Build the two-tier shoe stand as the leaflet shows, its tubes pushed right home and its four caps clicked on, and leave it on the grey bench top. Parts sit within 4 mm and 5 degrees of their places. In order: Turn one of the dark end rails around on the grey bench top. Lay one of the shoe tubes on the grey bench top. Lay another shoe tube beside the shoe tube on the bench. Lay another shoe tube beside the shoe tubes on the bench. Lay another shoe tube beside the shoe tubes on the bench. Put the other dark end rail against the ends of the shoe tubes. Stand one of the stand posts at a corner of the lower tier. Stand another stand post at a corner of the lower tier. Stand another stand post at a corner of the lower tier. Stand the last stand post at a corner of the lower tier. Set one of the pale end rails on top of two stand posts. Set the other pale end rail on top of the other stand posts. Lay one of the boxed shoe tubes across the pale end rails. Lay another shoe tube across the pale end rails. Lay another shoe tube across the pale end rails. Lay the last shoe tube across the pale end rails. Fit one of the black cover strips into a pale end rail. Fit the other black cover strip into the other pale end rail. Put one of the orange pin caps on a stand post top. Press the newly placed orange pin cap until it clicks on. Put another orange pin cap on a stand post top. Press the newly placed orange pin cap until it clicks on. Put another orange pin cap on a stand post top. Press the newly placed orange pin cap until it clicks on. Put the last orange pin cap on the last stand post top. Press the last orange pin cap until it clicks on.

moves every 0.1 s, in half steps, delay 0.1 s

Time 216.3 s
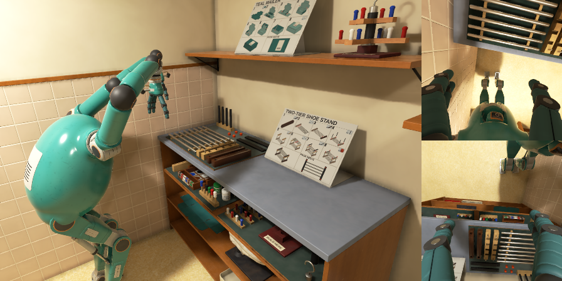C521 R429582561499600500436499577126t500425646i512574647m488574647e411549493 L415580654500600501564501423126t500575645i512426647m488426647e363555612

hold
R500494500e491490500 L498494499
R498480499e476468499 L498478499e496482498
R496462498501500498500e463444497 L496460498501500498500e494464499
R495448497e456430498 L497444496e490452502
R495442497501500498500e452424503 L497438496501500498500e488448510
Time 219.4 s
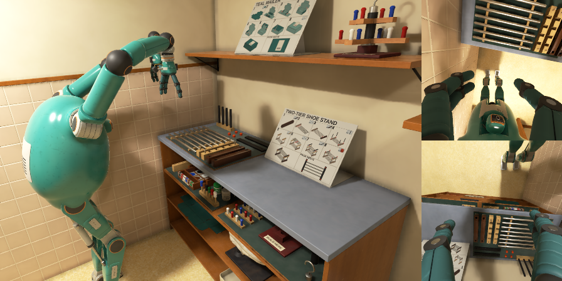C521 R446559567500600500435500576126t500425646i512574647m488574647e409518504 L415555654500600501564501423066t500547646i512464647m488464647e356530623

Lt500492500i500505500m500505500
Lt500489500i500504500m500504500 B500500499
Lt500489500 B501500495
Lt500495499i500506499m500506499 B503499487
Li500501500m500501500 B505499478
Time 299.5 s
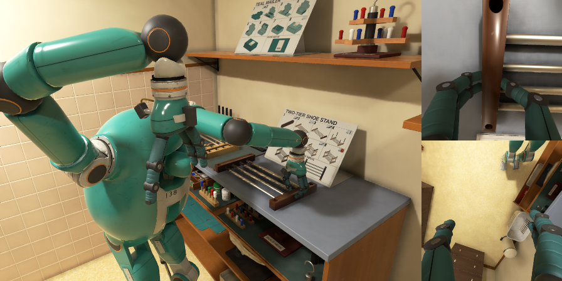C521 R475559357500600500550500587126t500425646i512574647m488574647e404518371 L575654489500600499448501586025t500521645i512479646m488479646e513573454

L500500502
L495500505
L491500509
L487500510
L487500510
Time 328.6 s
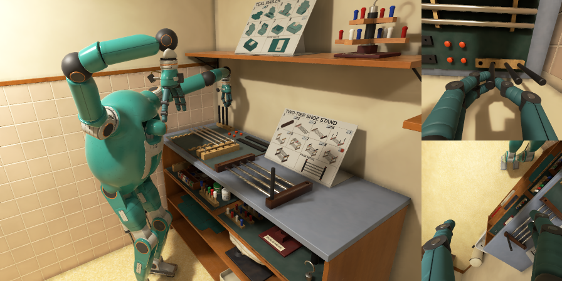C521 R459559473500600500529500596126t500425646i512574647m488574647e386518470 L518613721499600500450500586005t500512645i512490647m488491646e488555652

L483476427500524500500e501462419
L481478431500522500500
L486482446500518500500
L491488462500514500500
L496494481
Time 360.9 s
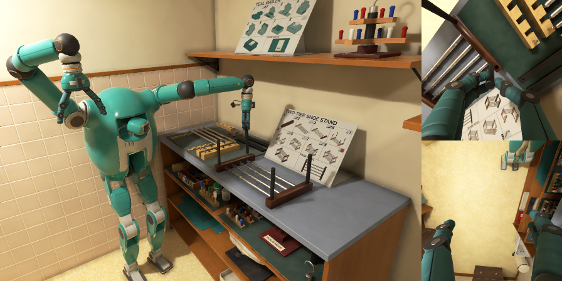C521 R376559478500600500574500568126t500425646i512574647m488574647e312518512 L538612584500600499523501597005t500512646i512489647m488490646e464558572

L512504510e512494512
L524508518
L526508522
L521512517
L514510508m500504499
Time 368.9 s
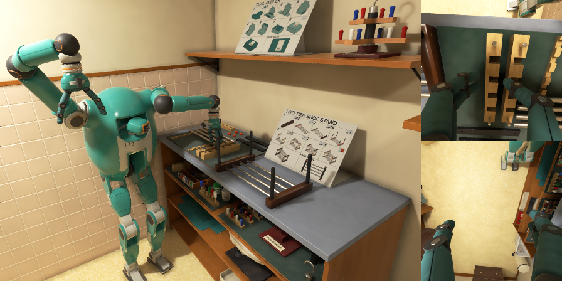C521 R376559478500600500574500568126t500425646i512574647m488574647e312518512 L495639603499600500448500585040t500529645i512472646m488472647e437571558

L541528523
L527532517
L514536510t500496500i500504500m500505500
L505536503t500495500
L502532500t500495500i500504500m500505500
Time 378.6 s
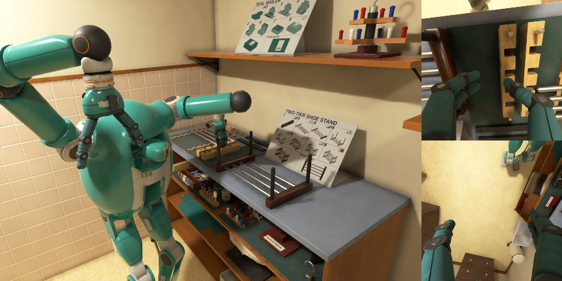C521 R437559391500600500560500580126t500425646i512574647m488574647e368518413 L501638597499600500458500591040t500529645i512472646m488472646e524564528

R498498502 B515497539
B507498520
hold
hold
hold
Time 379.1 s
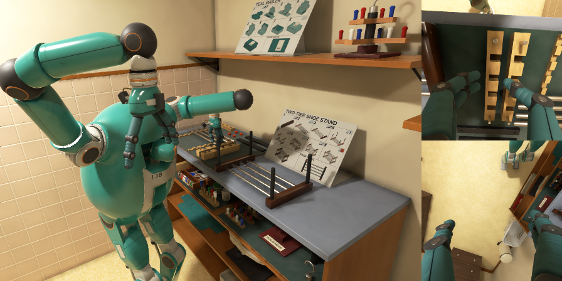C521 R456559391500600500550500587126t500425646i512574647m488574647e385518404 L495638603499600500448500585040t500529645i512472646m488472646e526564537

hold
hold
hold
hold
L513508508
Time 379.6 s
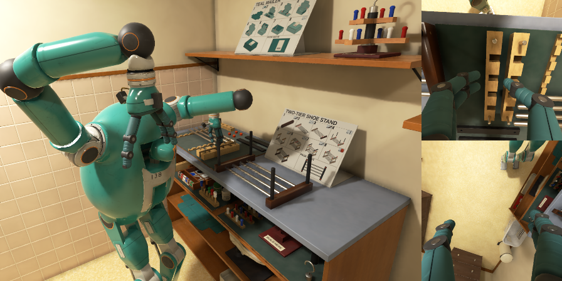C521 R456559391500600500550500586126t500425646i512574647m488574647e384518405 L495638603499600500448500585040t500529645i512472646m488472646e526564536

L526516515
L536524521
L536530521
L524534515500502500500
L511534507t500496500i500504500m500504500
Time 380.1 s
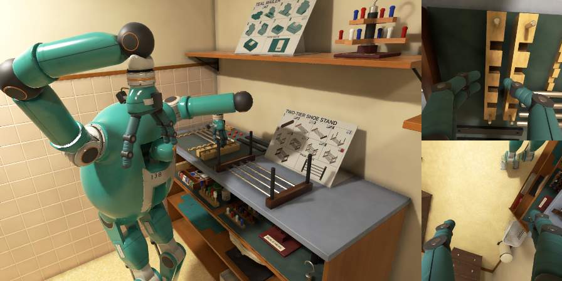C521 R456559391500600500550500586126t500425646i512574647m488574647e384518404 L501643607499600500448500585040t500529645i512472646m488472646e527568538

L504534502t500495500i500505500
L502530500m500504500
L500518500t500495500i500505500m500504500
Lt500501500i500505500m500504500
Lt500501500i500505500m500504500
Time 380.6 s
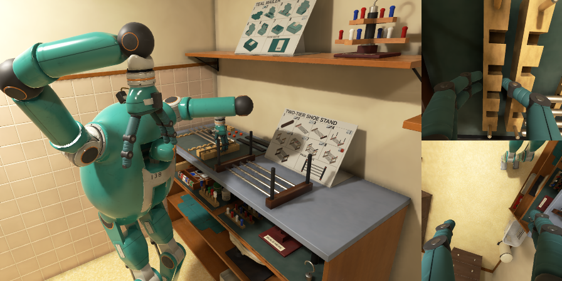C521 R456559391500600500550500586126t500425646i512574647m488574647e384518404 L503651608499600500448499586031t500525645i512477646m488476646e527572540

Lt500499500i500501500m500499500
L500496500t500486496i500507498m500507498
L500476500t500475490i500515494m500516494
L502450496t500469485i500523490m500523491
L508428481t500471486
L516414466i500524490m500524491
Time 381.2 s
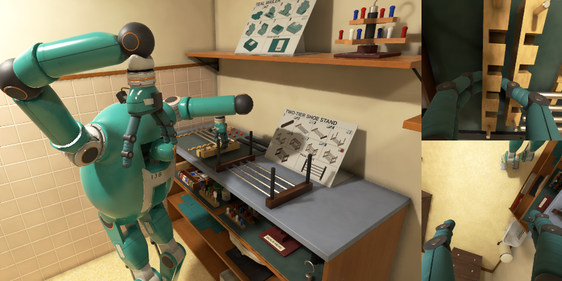C521 R456559391500600500550500586126t500425646i512574647m488574647e384518405 L503646608499600500449500586026t500522645i512479647m488479646e527569539

L522410450
L528414441
L530416437
L532418436
L533420434
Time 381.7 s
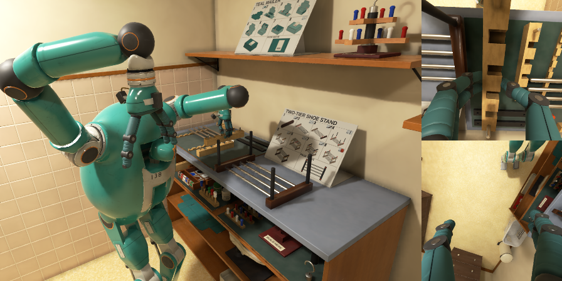C521 R456559391500600500550500586126t500425646i512574647m488574647e384518405 L509623595499600501448499586026t500522644i512479646m488479646e519557520

L533426428
L538438420498500500500
L541454413e442494434
L546472409e444508436
L546486405e447522443
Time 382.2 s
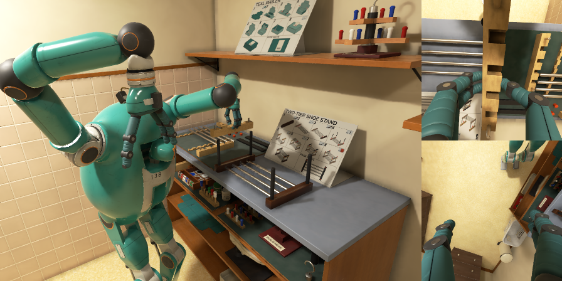C521 R456559391500600500550500586126t500425646i512574647m488574647e384518405 L519605574499600500448499586026t500522644i512479646m488479646e504552501

R500500500 L547494401e448526449
L547498401e451526455
L549500401e456520464
L549500403e455498472
L547498403e460494479
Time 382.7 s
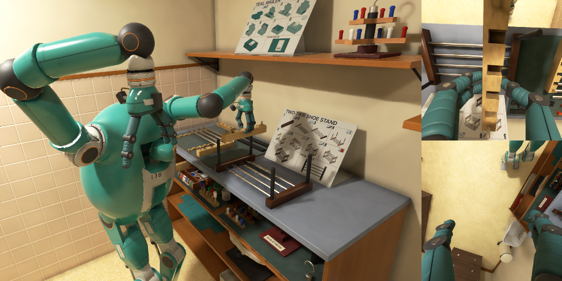C521 R456559391500600500550500586126t500425646i512574647m488574647e384518404 L532603548499600501448499586026t500522644i512479646m488479646e490559488

L547500403498498500500e466490484
L547504401e473490489
L549504401e483498492
L549506403e493510495
L546512405e500514498
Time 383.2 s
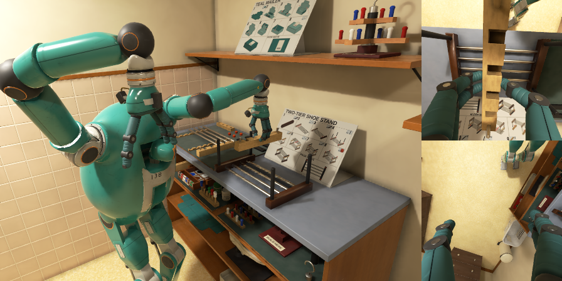C521 R456559391500600500550500586126t500425646i512574647m488574647e384518404 L545604521499600500448499585026t500522644i512479646m488479646e482557483

L546512407e506514501
L544514411e514512504
L535512428
L524506451
L513502475
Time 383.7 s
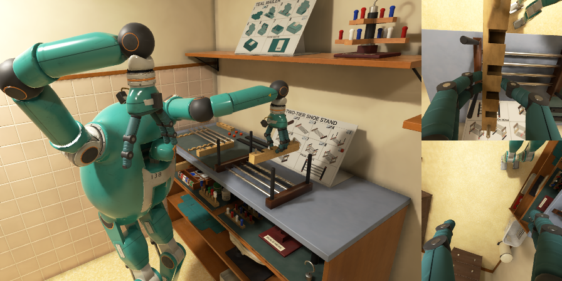C521 R456559391500600500550500586126t500425646i512574647m488574647e384518405 L557608497499600500448499585026t500522644i512479646m488479646e484561484

hold
hold
hold
L517500496500500498500
L535500492
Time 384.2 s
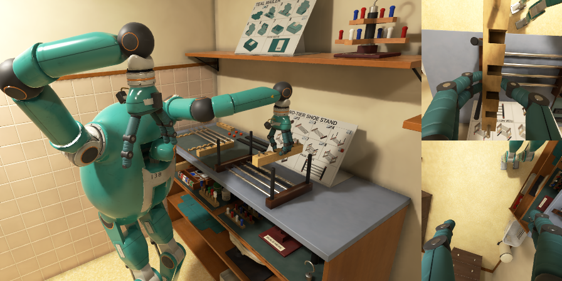C521 R456559391500600500550500586126t500425646i512574647m488574647e384518405 L558608494500600500448500585026t500522644i512479646m488479646e485561484

L545502492500500498500
L545504492
L541504491500498498500
L535504492501498496500
L521506495
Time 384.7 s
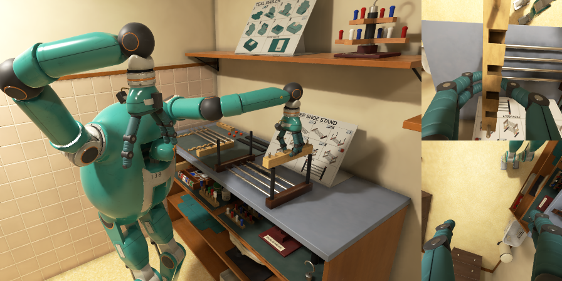C521 R456559391500600500550500586126t500425646i512574647m488574647e384518405 L569609492501600500447500585026t500522644i512479646m488479646e494561490

L508510499t500472487i500525489m500524490
L500512500
L500512500
L500510500
hold
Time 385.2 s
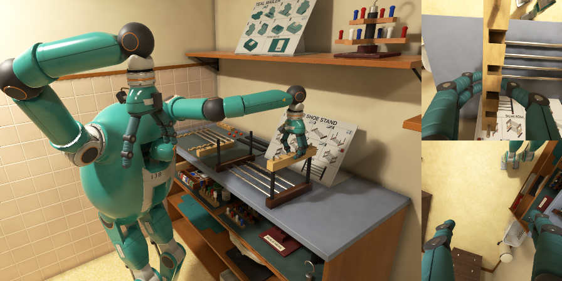C521 R456559391500600500550500586126t500425646i512574647m488574647e384518405 L572612491502600500447501585025t500522644i512479646m488479646e496563491

hold
hold
L500510500
L500520502
L500518502
hold
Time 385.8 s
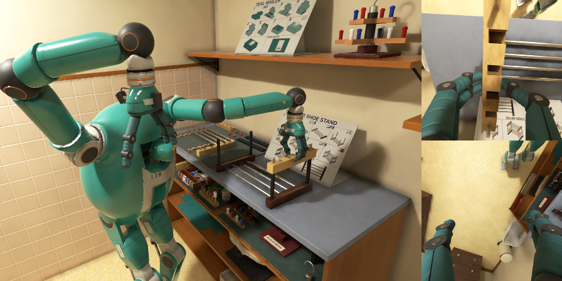C521 R456559391500600500550500586126t500425646i512574647m488574647e384518405 L572615492502600500447501585025t500522644i512479646m488479646e496564491

hold
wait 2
Lt500486495i500513496m500513496
Lt500501500i500501500m500501500
Lt500501500i500499500m500499500
Lt500502500i500497500m500497500
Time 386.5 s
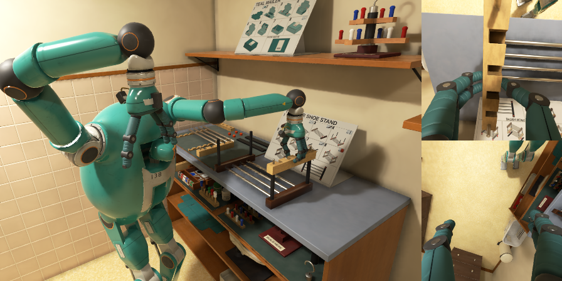C521 R456559391500600500550500586126t500425646i512574647m488574647e384518405 L572615492502600500447501585027t500523645i512479646m488479646e496565491

Lt500502500i500496500m500496500
Lt500503500i500496500m500496500
Li500496500
Lm500497500
Lt500501500i500498500
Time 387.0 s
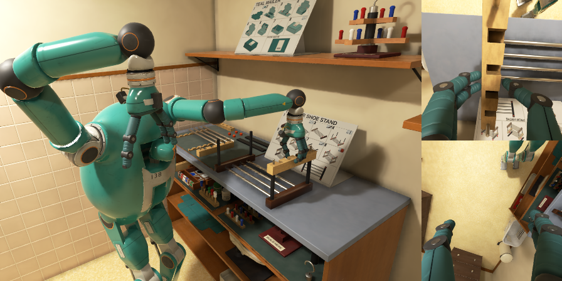C521 R456559391500600500550500586126t500425646i512574647m488574647e384518405 L572615492502600500447501585036t500527645i512474647m488474646e496565491

Lt500501500
L500486500
L500464502
L485454520
L463468554
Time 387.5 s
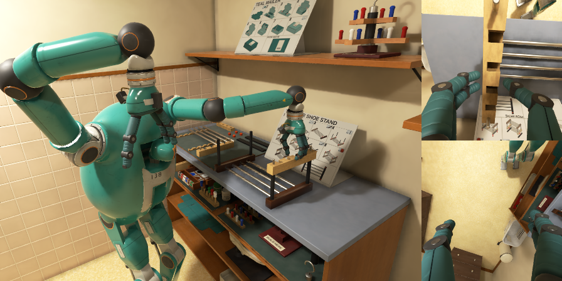C521 R456559391500600500550500586126t500425646i512574647m488574647e384518405 L572610492503600500447501585039t500528645i512472647m488472647e496563491

L444484577500500502500
L436496589e463488477
L436500591
L436502593
L436500593
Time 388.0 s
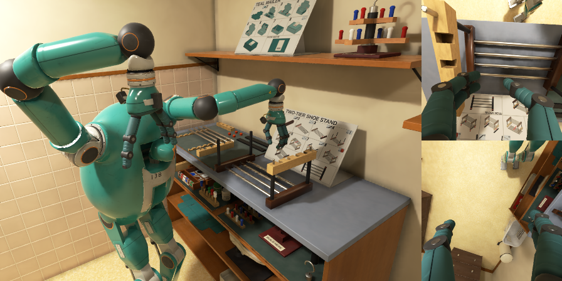C521 R456559391500600500550500586126t500425646i512574647m488574647e384518404 L557607514502600500447501585039t500528645i512472647m488472647e488560486

L436500591502502502500
L438500591
L438502593e503482506
L436502593
L436500591
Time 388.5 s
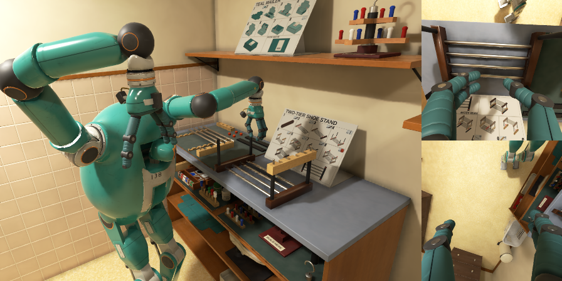C521 R456559391500600500550500586126t500425646i512574647m488574647e384518404 L539607538501600500448501585039t500528645i512472647m488472647e486557485

L438500591
L438500591e531472528
L436500591e536466537
L436500591e541466544
L438504589e546470552
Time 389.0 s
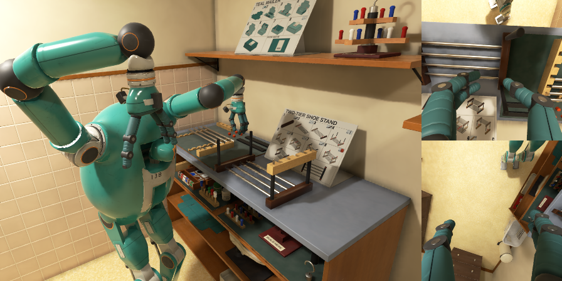C521 R456559391500600500550500586126t500425646i512574647m488574647e384518404 L522607563501600500448501585039t500528645i512472647m488472647e493550492

L438510589e550470563
L438520589502502502500e555474572
L440532587e560484582
L445544582e559492590
L448554578e558500596
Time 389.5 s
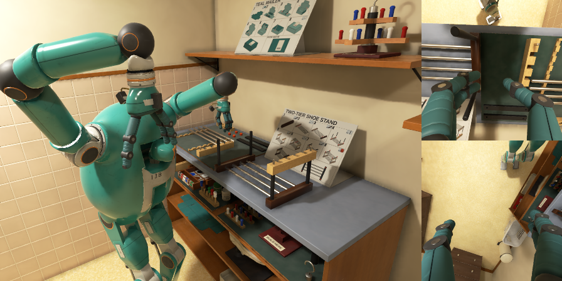C521 R456559391500600500550500586126t500425646i512574647m488574647e384518404 L505613586500600500448501586039t500528645i512472647m488472647e507542510

L448564574e556510602
L451570570e551518609
L453568569e542522612
L453568569502500502500e534528615
L460558559
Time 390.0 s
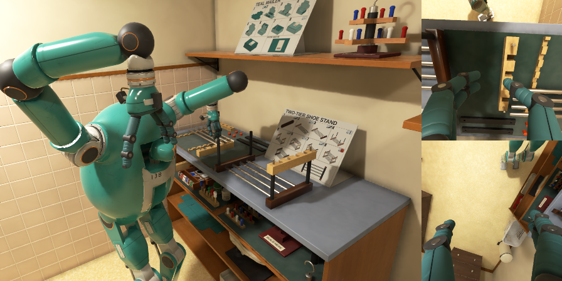C521 R456559391500600500550500586126t500425646i512574647m488574647e384518404 L492630606500600500448500586039t500528645i512472647m488472647e521545539

L470544545
L483526526
L491512511
hold
hold
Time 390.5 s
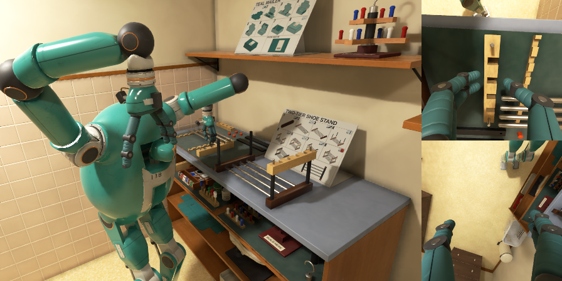C521 R456559391500600500550500586126t500425646i512574647m488574647e384518404 L486639614499600500448500586039t500528645i512472647m488472647e524550557

hold
L515506508
L530514516
L542520521
L543526524500498500500
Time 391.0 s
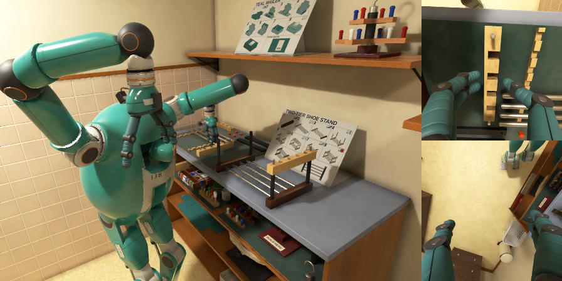C521 R456559391500600500550500586126t500425646i512574647m488574647e384518404 L490641617499600500448499586039t500528645i512472647m488472647e525551557

L532532518
L517536510t500497500i500504500m500504500
L506534503t500496500i500505500m500505500
L502530500i500505500
L500518500t500496500i500505500m500505500
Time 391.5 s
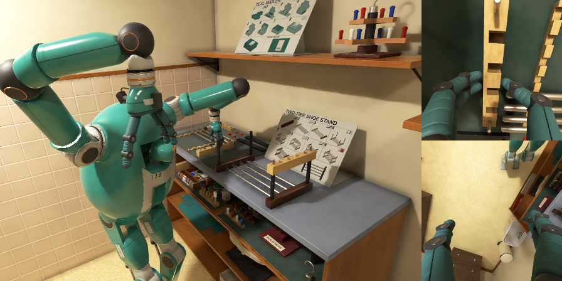C521 R456559391500600500550500586126t500425646i512574647m488574647e384518404 L496649620499600500448500585033t500526645i512476647m488475646e526555560

Lt500496500i500505500m500505500
Lt500501500i500501500m500505500
L500500500t500490497i500508498m500507498
L500496500t500478491i500516494m500515494
L500476500t500469486i500523491m500522491
L500454500500502500500t500471486
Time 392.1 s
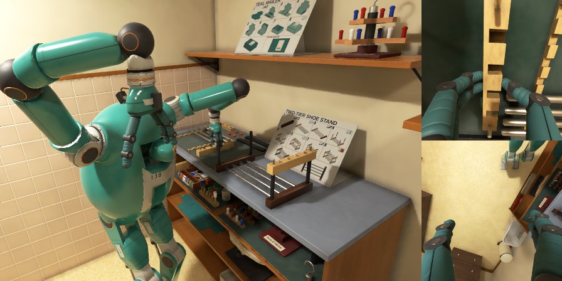C521 R456559391500600500550500586126t500425646i512574647m488574647e384518404 L496650620499600500448499585027t500523645i512479647m488479647e526556561

L502446496500510500500t500471486i500524490m500523490
L507452491500520500500
L511466489500530500500t500472487m500523491
L512478487500536500500
L510484487500538500500
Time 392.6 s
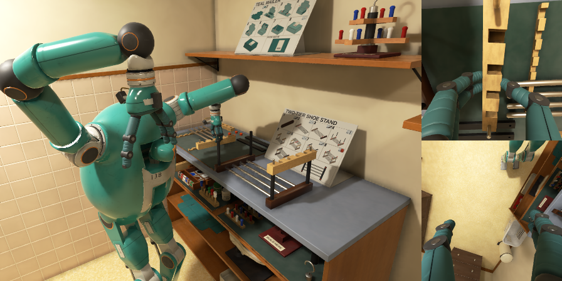C521 R456559391500600500550500586126t500425646i512574647m488574647e384518404 L497639618499600500460499592026t500522644i512479646m488479646e525551555

L512486487500538500500
L512486485500538500500
L512486485500538500500
L512486487500538500500
L512486487500538500500
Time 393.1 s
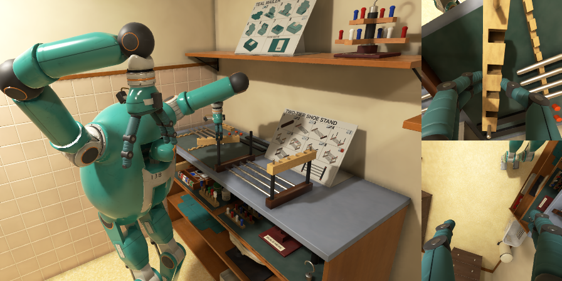C521 R456559391500600500550500586126t500425646i512574647m488574647e384518404 L500635615499600500494499600026t500522644i512479646m488479646e524548549

L512486485500538500500
L512486485500538500500e488478482
L512486487500538500500e490482483
L512486487500538500500e490484481
L512486485500538500500e491486479
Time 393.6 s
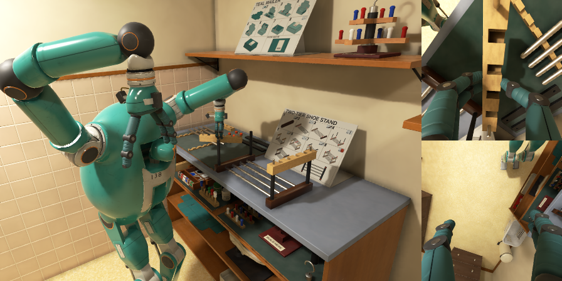C521 R456559391500600500550500587126t500425646i512574647m488574647e384518405 L504631611499600501530500596026t500522644i512479646m488479646e521543544

L514484486500538500500e488482480
L512486487500538500500
L512486487500538500500
L512486487500536500500
L512486485500536500500
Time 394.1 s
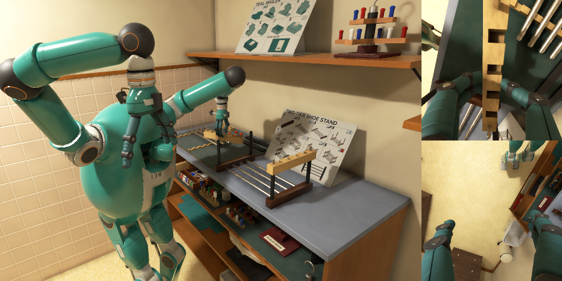C521 R456559391500600500550500586126t500425646i512574647m488574647e384518405 L507628608499600501561500579026t500522644i512479646m488479646e518540539

L512484485500538500500
L512484485500538500500
L512486487500538500500
L512486487500538498500
L512486487500538500500
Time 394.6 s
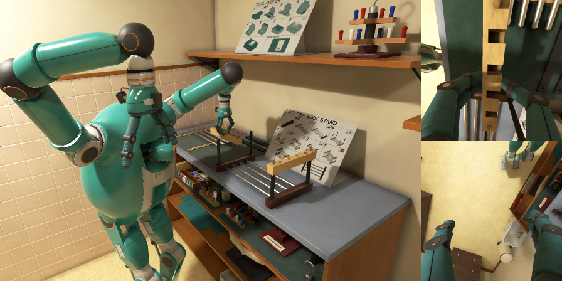C521 R456559391500600500550500586126t500425646i512574647m488574647e384518405 L510624604499600501585500553026t500522644i512479646m488479646e515536535

L512486485500538500500
L512486485500538500500
L512486485500538500500
L512486487500538500500
L512486487500538500500
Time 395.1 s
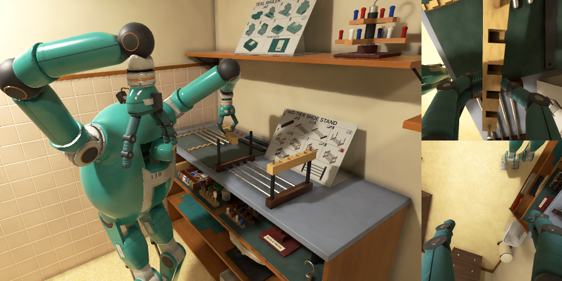C521 R456559391500600500550500586126t500425646i512574647m488574647e384518405 L513620600500600501598500520026t500522644i512479646m488479646e511531531

L512484487500538500500
L512484485500538500500
L512486485500536500500
L512486485500536500500
L512486487498538500500
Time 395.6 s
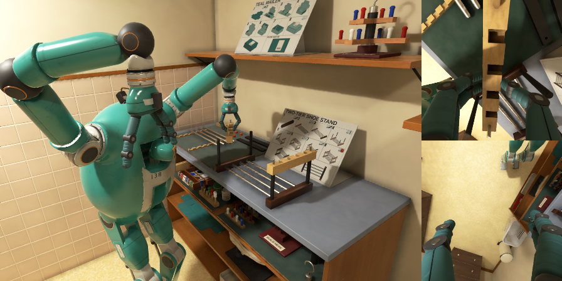C521 R456559391500600500550500586126t500425646i512574647m488574647e384518405 L517617597500600501599500485026t500522644i512479646m488479646e507527528

L512486487498538500500
L512486487500538500500e480476499
L512484485500538498500
L512484485500538498500
L512484485500538500500
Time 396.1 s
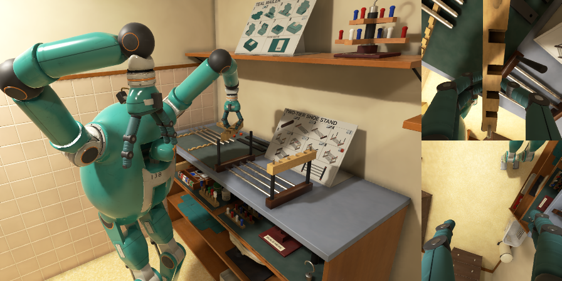C521 R456559391500600500550500586126t500425646i512574647m488574647e384518404 L520613593500600501588500452026t500522644i512479646m488479646e502522528

L512486487500538500500
L512486487500538500500
L512486487500536500500
L512486487500534500500
L509490489500528500500
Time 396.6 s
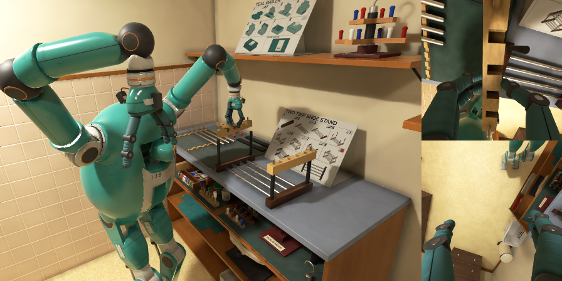C521 R456559391500600500550500586126t500425646i512574647m488574647e384518404 L523609589500600500565500424026t500522644i512479646m488479646e498517527

L505492493500520500500
L502496496498510500500
hold
L500500500500500500500
hold
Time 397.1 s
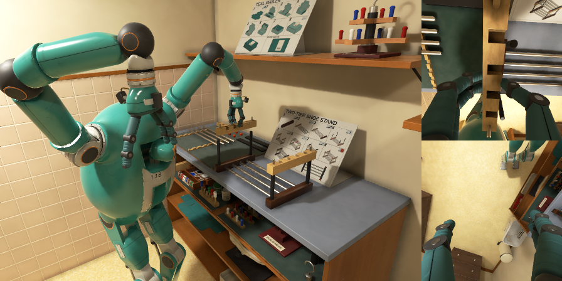C521 R456559391500600500550500586126t500425646i512574647m488574647e384518404 L525608588500600500553499415026t500522644i512479646m488479646e496515527

L500500498
L496500483
L490502465502500500500
L488502454
L490502452502502502500
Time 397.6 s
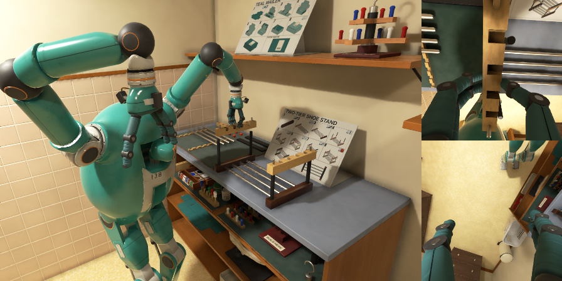C521 R456559391500600500550500586126t500425646i512574647m488574647e384518404 L524608584500600501553500415026t500522644i512479646m488479646e494516524

L490502454502502502500
L491504461
L495508477502500500500
L499510492
L500514500
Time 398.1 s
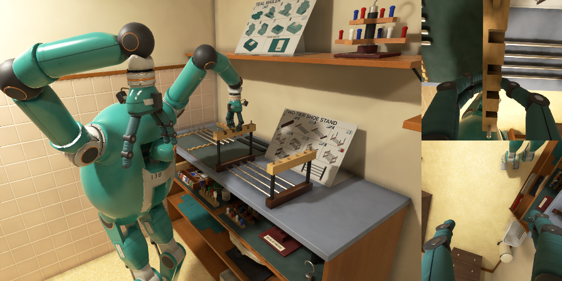C521 R456559391500600500550500586126t500425646i512574647m488574647e384518404 L521609574500600503552502414026t500522644i512479646m488479646e488517514

L500514502
hold
L500502500
hold
hold
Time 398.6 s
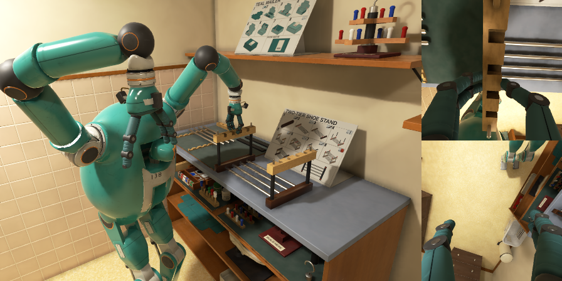C521 R456559391500600500550500586126t500425646i512574647m488574647e384518404 L521612574499600503552503414026t500522644i512479646m488479646e490518514

L500510500
L500520500
L500516500
hold
L500502500
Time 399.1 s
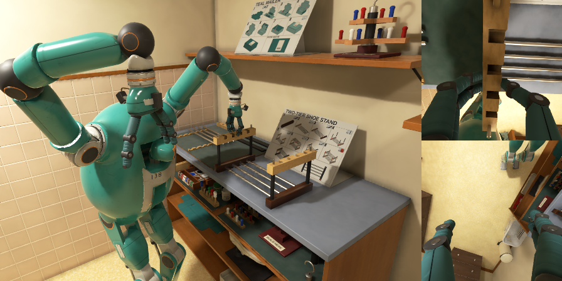C521 R456559391500600500550500586126t500425646i512574647m488574647e384518404 L522615574499600503552503414025t500522644i512479646m488479646e491519515

hold
Lt500479491i500519493m500518493
Lt500493498i500507498m500506498
Lt500501500i500499500m500499500
Lt500502500i500498500m500498500
Lt500503500i500497500m500497500
Lt500503500i500496500m500496500
Lt500503500
Li500496500m500497500
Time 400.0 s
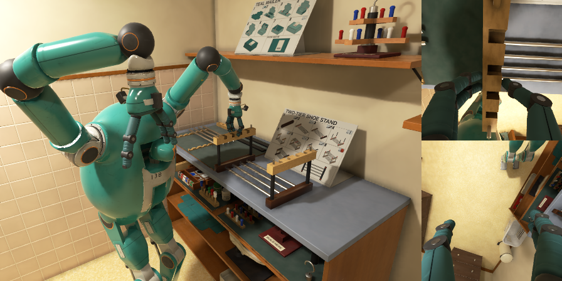C521 R456559391500600500550500586126t500425646i512574647m488574647e384518404 L522615574499600503552503414033t500526645i512476647m488476646e491519515

L500496500m500498500
L500476502t500501501
L497456508500498500500t500497501i500505500m500504500
L481460538500486500500m500505500
L465476570500474500500t500495500i500505500
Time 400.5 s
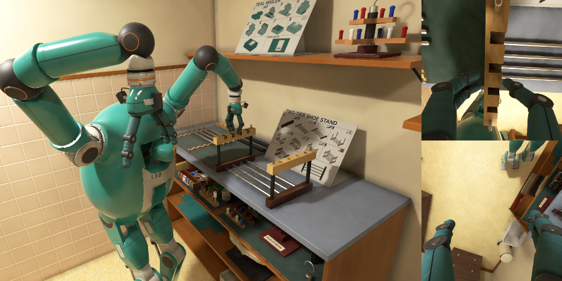C521 R456559391500600500550500586126t500425646i512574647m488574647e384518404 L521610574499600503552502415038t500528645i512473647m488473647e489518515

L454492591500468500500t500497499i500502499
L451498597500466500500t500488497i500508498m500508498
L449502598500466500500t500496499i500503499m500503499
L451502599502464500500t500491497i500507498m500507498
L451500599502464500500t500504502i500498501m500497501
